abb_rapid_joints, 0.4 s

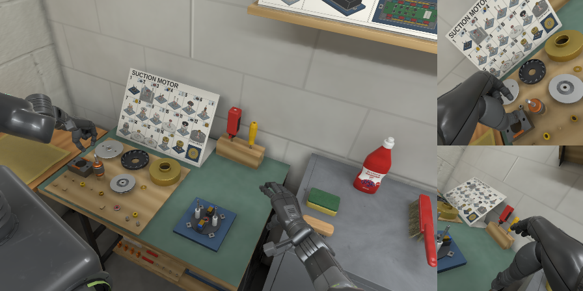R joints 96 53 -128 86 -135 -31 -135, 557 -183 153, 33 56 -76, 49 59 64, 96, tips 15 -12 123, 21 106 124, 4 106 125, -13 107 122, -28 104 102. L joints 92 99 -100 124 63 -51 41, 370 432 157, 0 -3 -100, -99 -11 1, 12, tips 15 -28 124, 15 -66 125, 6 -44 74, -10 -40 66, -22 -39 60. Torso joints 319. Base. Camera -17 -388 868, 63 44 -64, 62 -79 7
T_ROB_R: MoveAbsJ [95.6,52.7,-128.2,86.4,-134.8,-30.6,-134.7], vmax, fine, tool0;
T_ROB_R: g_MoveTo 96.0;
T_ROB_R: Set_thumb [14.9,-12.1,123.1];
T_ROB_R: Set_index [21.1,105.7,124.2];
T_ROB_R: Set_middle [4.0,106.3,125.3];
T_ROB_R: Set_ring [-12.5,106.7,121.6];
T_ROB_R: Set_little [-28.1,104.4,102.2];
T_ROB_L: MoveAbsJ [92.4,99.0,-100.4,123.8,62.6,-51.5,41.1], vmax, fine, tool0;
T_ROB_L: g_MoveTo 11.9;
T_ROB_L: Set_thumb [15.3,-28.1,124.2];
T_ROB_L: Set_index [15.2,-65.9,125.5];
T_ROB_L: Set_middle [6.1,-43.9,74.3];
T_ROB_L: Set_ring [-9.9,-40.2,65.7];
T_ROB_L: Set_little [-21.6,-39.4,59.6];
Set_torso [318.6];
Set_base [0.0,0.0,0.0];

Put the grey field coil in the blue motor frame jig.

T_ROB_R: MoveAbsJ [95.4,52.7,-127.9,86.4,-135.2,-30.5,-134.5], vmax, fine, tool0;
T_ROB_R: Set_thumb [14.9,-12.0,123.1];
T_ROB_R: Set_ring [-12.6,106.7,121.6];
T_ROB_L: MoveAbsJ [92.5,102.3,-109.6,116.7,56.8,-42.8,41.4], vmax, fine, tool0;
T_ROB_L: g_MoveTo 12.1;
T_ROB_L: Set_thumb [15.4,-27.9,124.2];
T_ROB_L: Set_index [15.0,-65.4,125.4];
T_ROB_L: Set_middle [6.0,-44.3,74.0];
T_ROB_L: Set_ring [-9.9,-40.3,65.9];
T_ROB_L: Set_little [-21.4,-39.4,59.5];
Set_base [-0.1,0.0,0.0];
